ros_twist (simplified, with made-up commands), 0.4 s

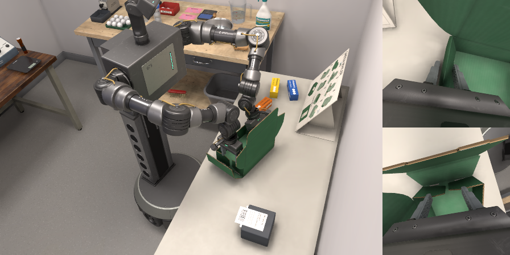R 545 -57 80, 1 0 -100, -99 12 -1, 71. L 595 167 42, 50 -4 -86, -12 -99 -2, 31. Base. Camera 1085 -848 1292, -48 50 -72, 79 61 -11

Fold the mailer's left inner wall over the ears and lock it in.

right_twist: {linear: {x: 0.000, y: 0.000, z: 0.000}, angular: {x: 0.00, y: 0.00, z: 0.00}}
right_gripper: {position: 0.072}
left_twist: {linear: {x: 0.001, y: 0.005, z: -0.018}, angular: {x: 0.00, y: -0.01, z: -0.01}}
left_gripper: {position: 0.020}
cmd_vel: {linear: {x: 0.000, y: 0.000}, angular: {z: 0.000}}
